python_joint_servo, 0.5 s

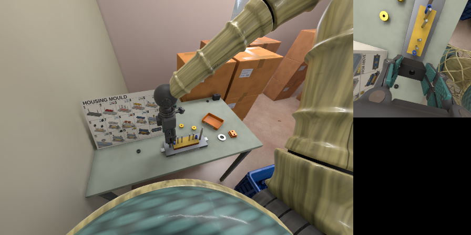R joints 142 25 43 136 116 48 -12, 477 -60 143, 0 0 -100, -100 -5 0, 55. Torso joints 574. Base. Head -13 46. Camera 129 -19 624, 68 -16 -72, -23 -97 0
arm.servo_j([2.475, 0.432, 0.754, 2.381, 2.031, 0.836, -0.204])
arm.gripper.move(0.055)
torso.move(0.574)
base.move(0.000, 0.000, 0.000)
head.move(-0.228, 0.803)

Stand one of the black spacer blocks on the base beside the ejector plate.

arm.servo_j([2.425, 0.380, 0.699, 2.389, 1.934, 0.750, -0.136])
arm.gripper.move(0.046)
